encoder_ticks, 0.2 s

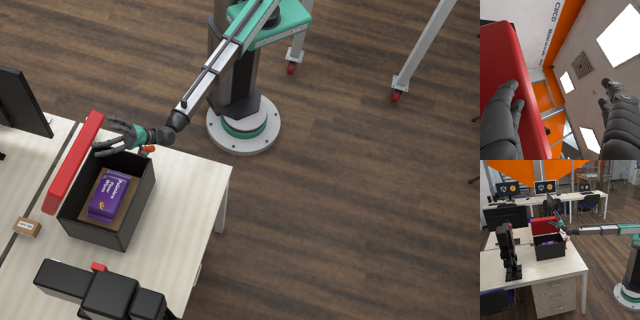R joints 57 156 205 -135 -47 124, 493 -915 468, -7 -85 52, 4 52 86, 126, tips 18 -74 147, 18 74 146, -18 74 146, -18 -71 147. Torso joints 761. Camera 1408 -1009 1870, -39 29 -87, 48 87 7
2695,156,205,516,1510,3460,126,18,-74,147,18,74,146,-18,74,146,-18,-71,147,761

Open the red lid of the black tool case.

2735,165,213,435,1507,3531,126,18,-74,146,18,74,147,-18,74,147,-18,-63,150,761
